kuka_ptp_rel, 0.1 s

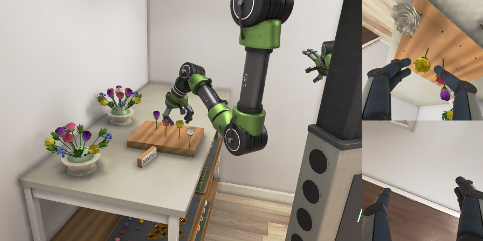R joints 17 -6 138 -13 -92 -19, 537 -381 1162, 94 -25 -22, 29 31 90, 126, tips 0 -75 146, 12 74 147, -12 74 147. L joints 10 -6 123 -23 -91 -103, 476 298 971, 32 -23 -92, 11 97 -20, 46, tips 0 32 146, 12 -31 146, -12 -31 146. Torso joints 708. Base. Camera -648 676 1471, 87 -30 -39, -31 -95 3

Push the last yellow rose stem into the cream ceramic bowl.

L: PTP_REL {A1 -0.03, A2 -0.01, A3 -0.09, A4 -0.01, A5 0.08, A6 0.06}
L: GRIP(46.3)
